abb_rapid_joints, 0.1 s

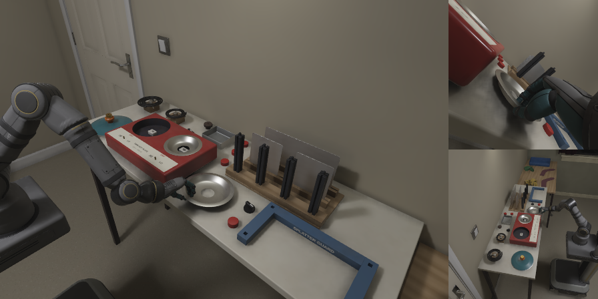R joints 18 38 -37 114 130 54 -136, 472 -323 913, 47 -13 -87, 84 -24 49, 8, tips 12 29 105, 17 49 106, 4 50 105. Torso joints 536. Base. Camera 48 -835 1543, 63 53 -56, 66 -75 2
MoveAbsJ [18.4,37.8,-36.8,114.2,130.4,54.2,-136.0], vmax, fine, tool0;
g_MoveTo 7.9;
Set_thumb [12.4,29.0,104.8];
Set_index [17.3,48.8,105.7];
Set_middle [3.5,50.0,105.3];
Set_torso [536.3];
Set_base [0.0,0.0,0.0];

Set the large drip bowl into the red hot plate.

MoveAbsJ [17.2,31.8,-38.4,115.3,127.7,53.0,-134.1], vmax, fine, tool0;
g_MoveTo 0.0;
Set_thumb [18.4,67.6,81.1];
Set_index [16.3,25.0,91.6];
Set_middle [4.0,35.9,97.8];
Set_base [-0.1,0.1,0.0];
